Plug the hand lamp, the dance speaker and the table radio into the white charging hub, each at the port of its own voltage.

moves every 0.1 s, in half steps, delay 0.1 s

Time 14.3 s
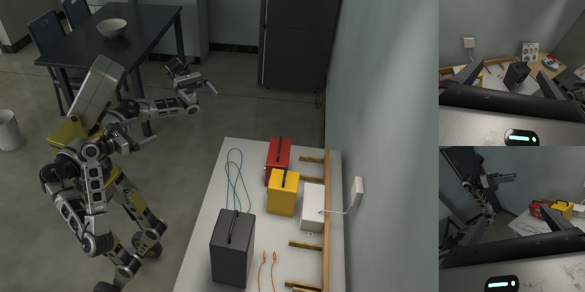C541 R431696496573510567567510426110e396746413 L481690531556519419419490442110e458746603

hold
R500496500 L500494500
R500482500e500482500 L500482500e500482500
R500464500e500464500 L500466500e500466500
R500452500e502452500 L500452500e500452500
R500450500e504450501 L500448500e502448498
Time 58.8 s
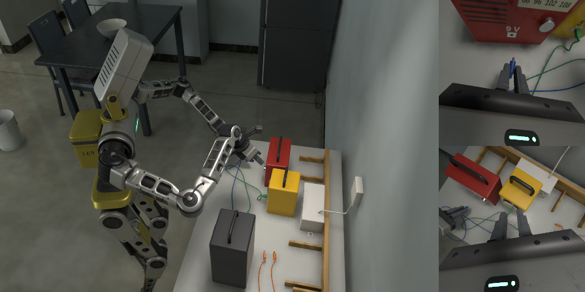C541 R536749507553582519550487414021e472728438 L529802563562574475461502408011e446735624

R541524590502472498500 L517506487498488500500
R539526590504472499500 L515506489498488500500
R537530587504472499500 L514508493500490500500
R535536581505474497500 L515508495500492500500
R530544572507476497500 L515508497500492500500
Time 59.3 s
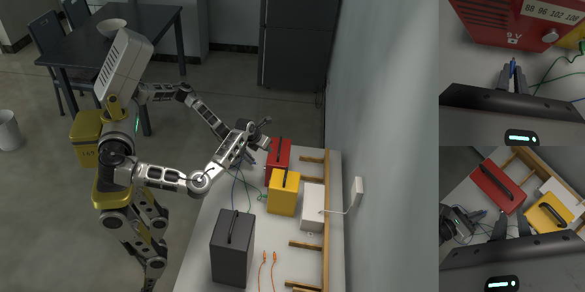C541 R546756531547582532570488430021e477728458 L533804560564574481471501404011e449739618

R522550553506478499500 L511506496500492500500
R515550538506482499500 L511506498500492500500
R508544522506488499500 L511506498498494500500
R504538511504494499500 L508506500498496500500
R504522503 L504504499500498500500
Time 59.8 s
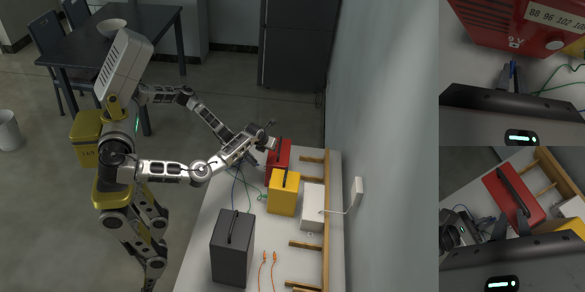C541 R551767544541580544581490443021e476730472 L536806560565574485477500403011e451741614

hold
L500500500
hold
R500502500502500500486 L502500500
R500514502 L515500499
R502526502500500500500 L527500497e516490483
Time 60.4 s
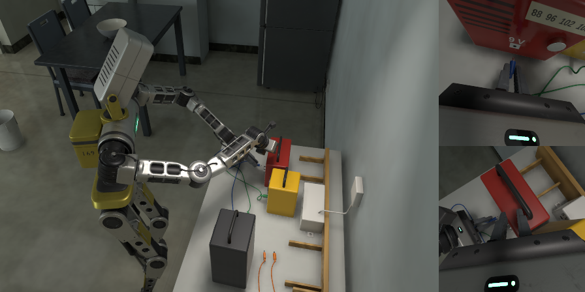C541 R552771545541579546582490444019e476732472 L537806560565574486478500402011e451741613

R502530502 L527500495
R502526502 L523498497
R500520500 L515500499
R500514500 L509500498
R502514502 L507500497
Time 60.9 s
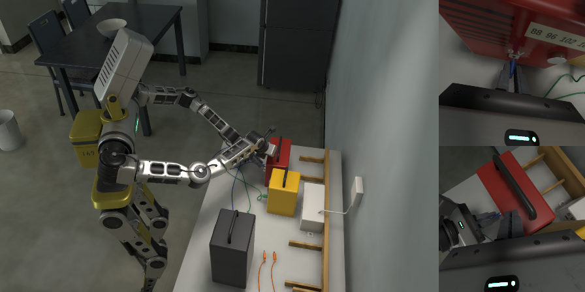C541 R552778546540579546582490444004e475734474 L543806559565574486478500402011e455740609

R501516504 L506498499
R503518505 L511498498
R503524505 L513498497
L515498497
L517496495
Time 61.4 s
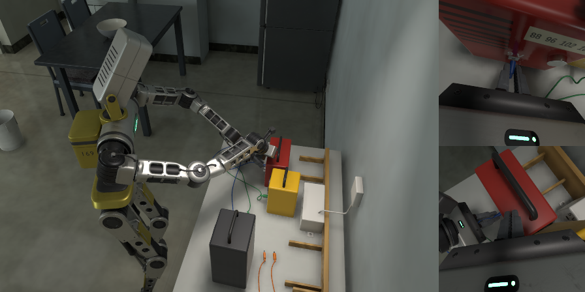C541 R552779546541579546582490444003e474735475 L544806559565575486479500402011e455740607

L519496496
R503524505 L521496496
hold
hold
hold
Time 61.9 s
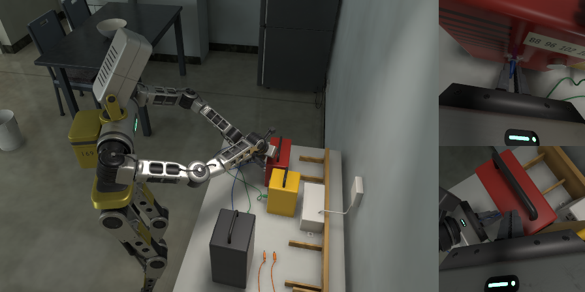C541 R552779546541579546582490444003e474735475 L546806558564575486479500402011e456739606

hold
L504498499
L498498500
hold
hold
R502502500500500500500 L502502500500500500500
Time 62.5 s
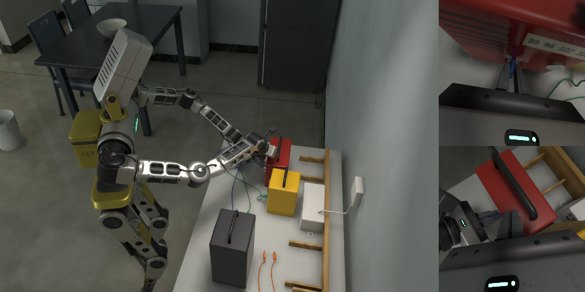C541 R552779546541579546582490444004e474735475 L546806558566574486479501402011e456740606

hold
L502502502
R502504502
R502504502500500500517 L502502502500500500512
hold
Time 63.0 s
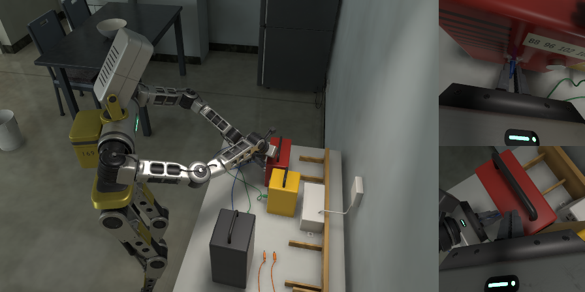C541 R552779546541579546582490444004e475735475 L546806558566574486478500402011e456740607

R500504502
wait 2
R500508502
R499510504498500502500
R499506504 L496496501
R499496504 L491490502
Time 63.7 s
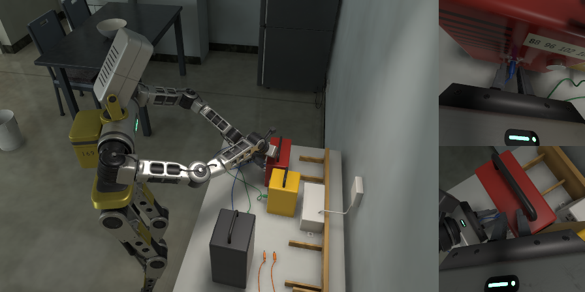C541 R553779546541579546582490444020e474734475 L546806558566574486478501402023e456740607

R499484504 L487480503
R500472502 L483472503
R500464498 L481464504
R500462498 L479458504500500502500
R500458488500508502500 L480454508500498502500
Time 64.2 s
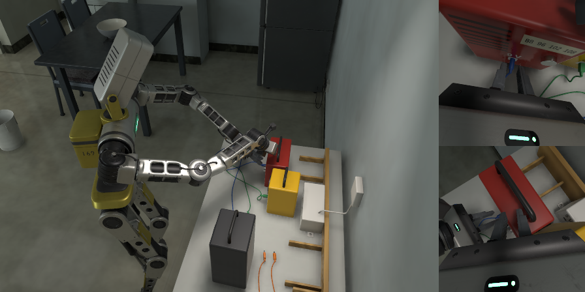C541 R552774547540579545582490444020e475732475 L542800559566574486479501402023e454737612

R498450469498516502500 L483450515502496502500
R492444447497524504500 L483444521503494505500
R483442433497530504500 L481434525503492507500e497458524
R475440421497532504500 L479428530505490507500
R469444414497532504500 L481422535505490507500
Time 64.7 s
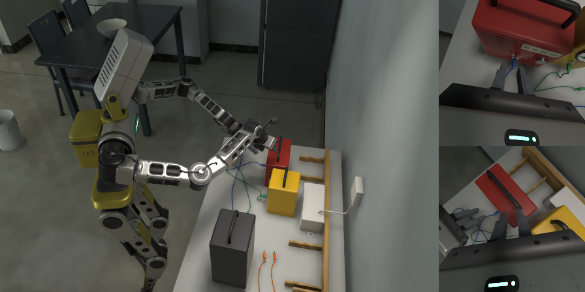C541 R551760537546581537572491431020e477728464 L537785564564576490483501401023e452729619

R467448410499530504500 L478420536503490507500
R467452410499530504500 L476420538501490506500
R466452409501528504500 L470424537501492506500
R464452409502526502500 L466426538501492504500
R462454408504526503500 L465428540501492504500e471460531
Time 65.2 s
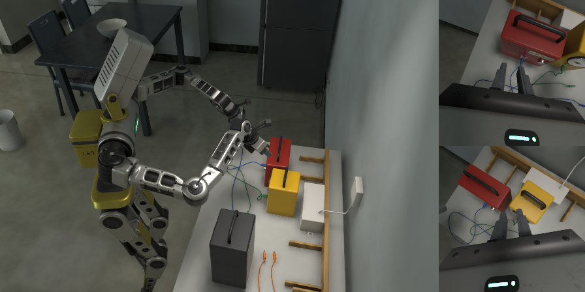C541 R542746513552582523550492414020e475724444 L530764574560580497492503400023e447719627

R461454410504524503500e474494436 L467428542499494504500
R461458412506522501500 L474434546497494504500
R458462416506520501500 L483438545
R462468425505518503500 L488444538498496502500
R467476434505514503500 L490450531
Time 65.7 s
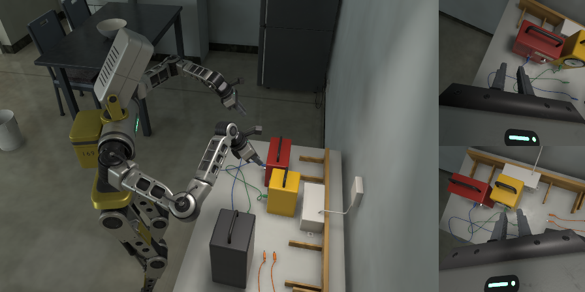C541 R531734489556582515530497405020e468722426 L522745585558581500497502400023e439710635

R474484446504508501500 L491460523
R480490459502504500500 L491468514498498502500
R488494477 L494480509
R496498491
R500500498
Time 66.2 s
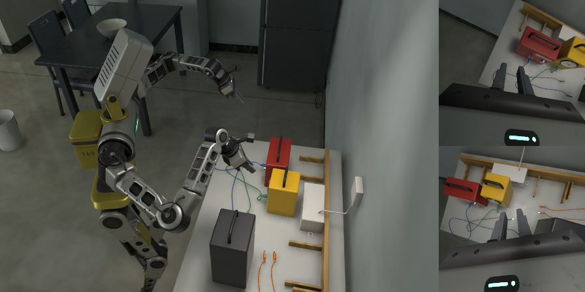C541 R525730476556582513523500403020e461721416 L520735591557582499499500400023e435707637

hold
hold
L500500500
B501500498
B502500490
B503500477
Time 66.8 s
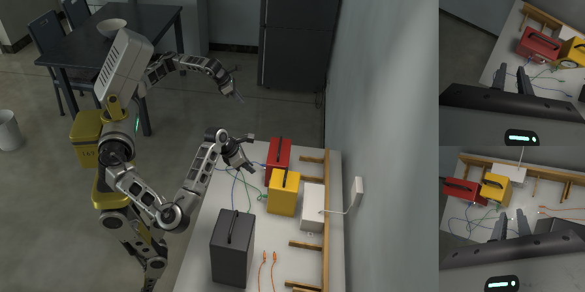C541 R525730476556582513523500403020e461721416 L520735590557582499499500400023e436707637

R500500498 L503500496 B505500463
R499500496 B508500452
B510499442
B511499434
L500500498 B511499428
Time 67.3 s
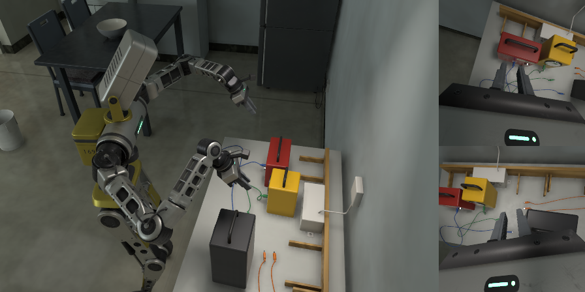C541 R519730453558582503506500400020e448721406 L535735567556582489482500402023e456707628

B511499425
B512499425
B512500427
L500500500 B511500432
B509499439
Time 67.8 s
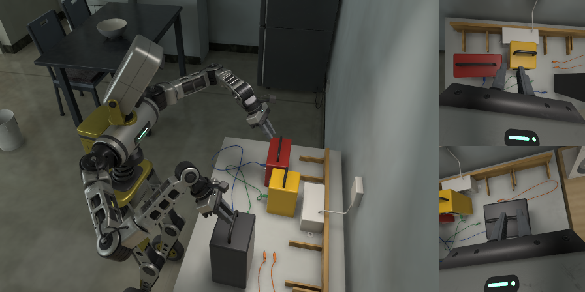C541 R503730419556582488479500402020e421721393 L549735524551582475456500410023e490707605

B508499448
B506500460
L500500502 B504500473
L501500504 B502500486
R502500502 L499498506
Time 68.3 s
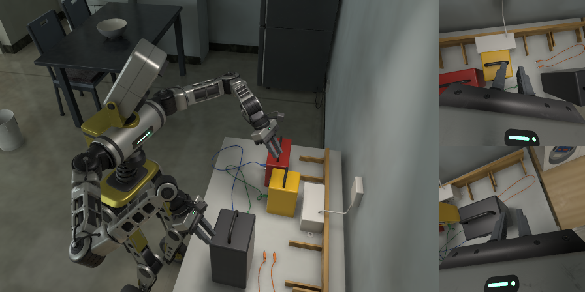C541 R489730402554582479464500407020e402721389 L551735499547582467442500418023e508707585

L499500504
hold
hold
L501500504502502500522
L507500526509506498500
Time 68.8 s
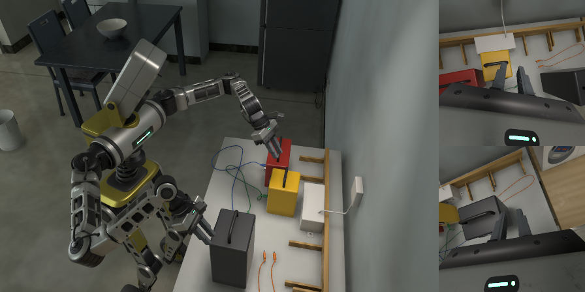C541 R489730402553582479463500407020e402721389 L551735499547582467442500419023e508707585

L512498549515514495500
L516502562522520494500
L519506567524522493500
L519514567526524493500
L515518566527526495500
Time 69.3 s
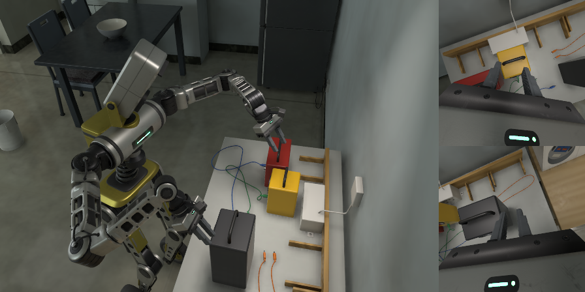C541 R489730402554582479464500407020e402721389 L555736513546585474431516430045e505707592

L509524565527526497500
L503526566525526497500
L499528565523526499500
L495528562523528499500
L494528560524528501500
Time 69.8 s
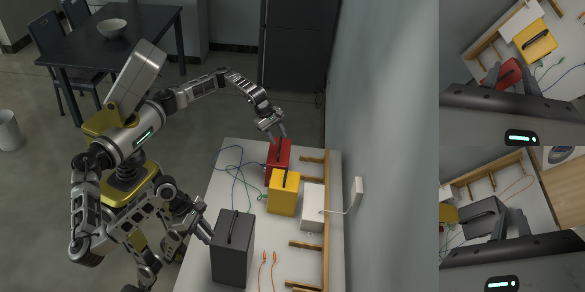C541 R489730402554582479463500407020e402721389 L556742529544588482418531452045e499709601

L496528560524528501500
L498530561522528500500
L498532559520530502500
L503534554520530502500
L509540547522530502500
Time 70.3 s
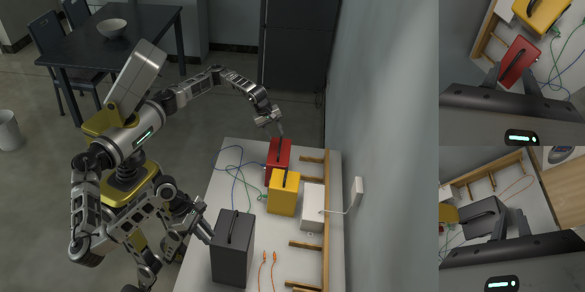C541 R489730402554582479463500407020e402721389 L555751547539592490408537486045e492710609

L513548537522530504500
L515550526518528504500
L515546515516524503500
L513538509512520502500
L507522504508512502500
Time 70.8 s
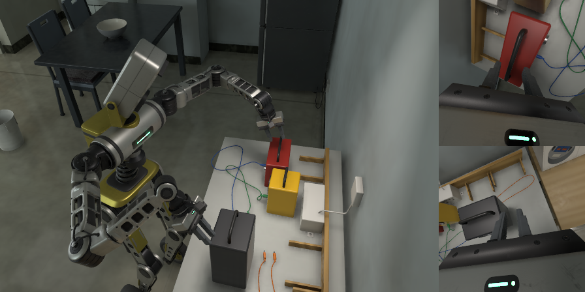C541 R489730402554582479463500407020e402721389 L559763555534594497407534516045e491712610

hold
hold
hold
hold
L506516499
L513534498
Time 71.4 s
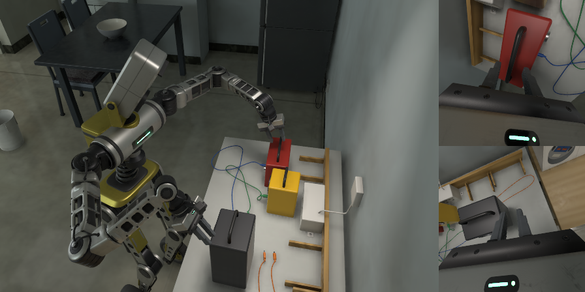C541 R489730402554582479463500407020e402721389 L559765555534594498408534520045e492713610

L515542499
L515540499e507502493
L510536500e508500491
L510526500
L506516499
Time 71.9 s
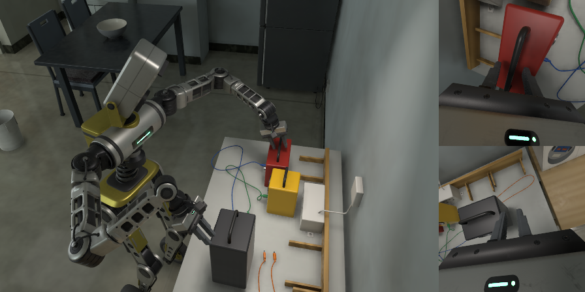C541 R489730402554582479463500407020e402721389 L563775555534594498408533520045e494714607

hold
hold
hold
L498500500500500500460
L500500500500500500460
L500500500500500500476
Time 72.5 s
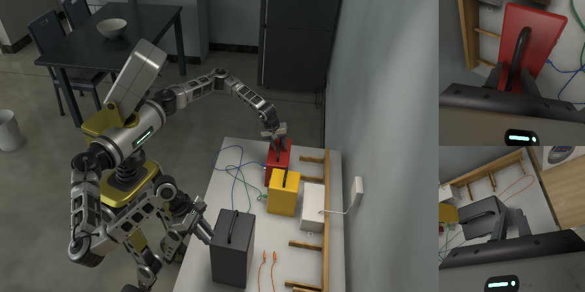C541 R489730402553582479463500407020e402721389 L563776555534594498408534520024e495714607

hold
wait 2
L510488510
L524480521
L544478536
L551482539
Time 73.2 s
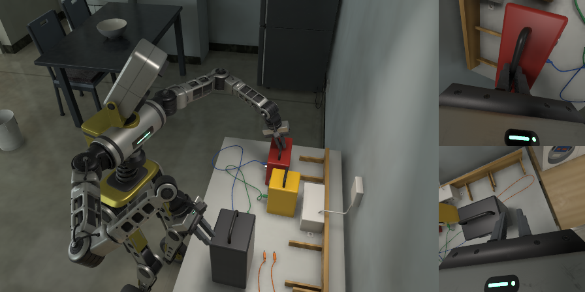C541 R489730402553582479463500407020e402721389 L566776558532595498407532520012e495714607

L546480534
L532488525
L518498512
L505508503
L498502500
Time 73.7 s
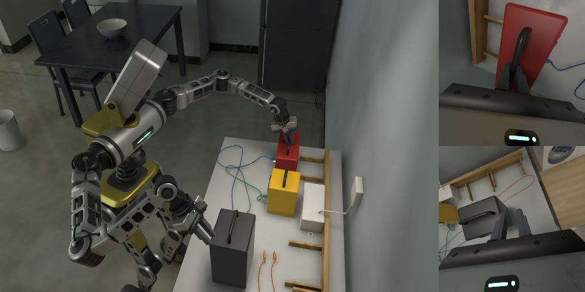C541 R489730402553582479463500407020e402721389 L576776565534594498408533520012e497715605

hold
hold
hold
L498492500500500500500
hold
hold
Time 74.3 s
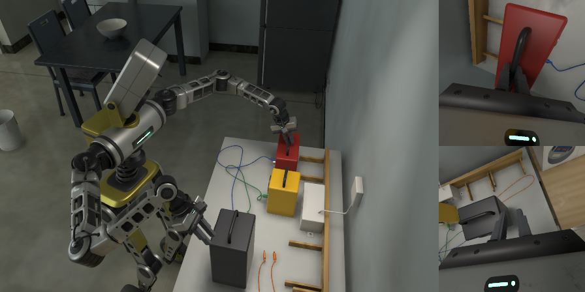C541 R489730402553582479463500407020e402721389 L575776564534594498408534520012e497715605

hold
L498490500
hold
hold
hold
L498492500500500500529
L498498500
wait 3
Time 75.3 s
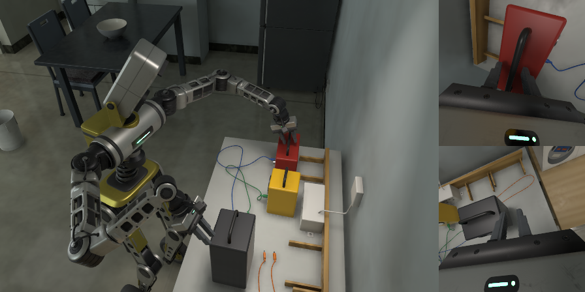C541 R489730402554582479463500407020e402721389 L575776564534594498408534520041e497715605

hold
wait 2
L498498502
L493486503
L491474502
L487464502
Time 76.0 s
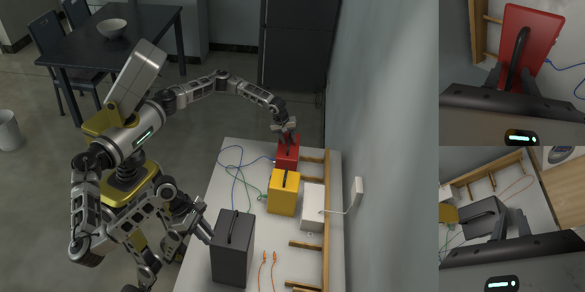C541 R489730402553582479463500407020e402721389 L575775565534594498408534520041e496715605

L484456501
L481454492498500502500
L478458477493500503500
L481468455489500506500
L488480430488500508500
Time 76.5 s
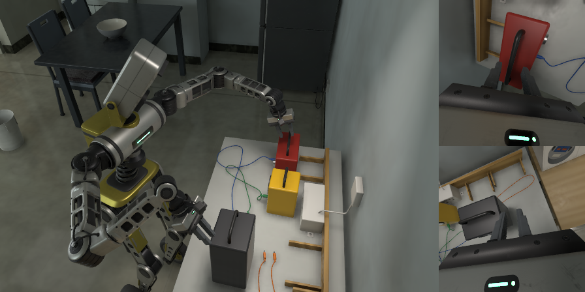C541 R489730402553582479463500407020e402721389 L570764563533594496408534520041e494712608

L492490411488500508500
L491498404488502508500
L485500403490504510500
L481496402494504511500
L479488404496504511500e534492444
